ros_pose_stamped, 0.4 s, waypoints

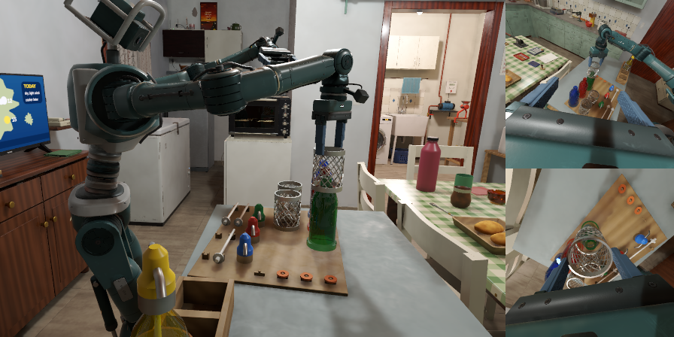R 528 -436 273, -1 0 -100, -90 -43 1, 77. L 596 -9 500, -4 -93 -37, -100 4 0, 110. Base. Camera 37 -1167 421, 35 91 -23, 93 -36 2
right_pose: {position: {x: 0.5285, y: -0.4360, z: 0.2731}, orientation: {x: 0.844, y: -0.536, z: -0.003, w: 0.002}}
right_gripper: {position: 0.0767}
left_pose: {position: {x: 0.5957, y: -0.0088, z: 0.5000}, orientation: {x: 0.575, y: -0.596, z: 0.389, w: 0.404}}
left_gripper: {position: 0.1100}
base: {forward: 0.0000, left: 0.0000, turn_left: 0.000}

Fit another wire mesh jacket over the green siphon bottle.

right_pose: {position: {x: 0.5287, y: -0.4358, z: 0.2005}, orientation: {x: 0.845, y: -0.535, z: -0.005, w: -0.001}}
right_gripper: {position: 0.0689}
left_pose: {position: {x: 0.5957, y: -0.0088, z: 0.5000}, orientation: {x: 0.575, y: -0.596, z: 0.388, w: 0.404}}
base: {forward: 0.0005, left: 0.0003, turn_left: 0.000}
